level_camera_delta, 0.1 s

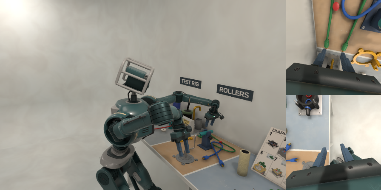R 231 527 894, 22 94 -28, -77 -1 -64, 45. L 569 592 1454, -4 95 30, -92 8 -38, 47. Base. Camera 718, 0 23 97, 100 -1 0

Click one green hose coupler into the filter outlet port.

R491511515501504500500 L517521531504504500500 B500500500
